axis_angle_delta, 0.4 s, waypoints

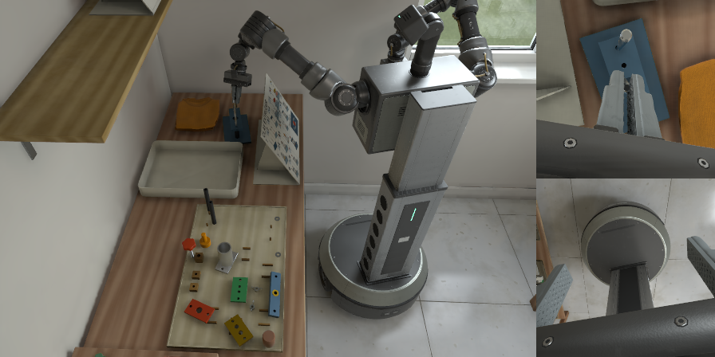R 378 -87 994, 0 0 -100, 0 -100 0, 110. L 420 600 989, -31 19 -93, 55 83 -1, 6. Base. Camera -1051 734 2063, 67 -12 -73, -20 -98 -2

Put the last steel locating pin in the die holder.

right position: -0.1 0.0 0.1
left position: -0.2 0.1 -4.2; rotation: 0.01 -1.00 0.00 0.4; gripper: 0.5
base: 0.0 0.0 0.0
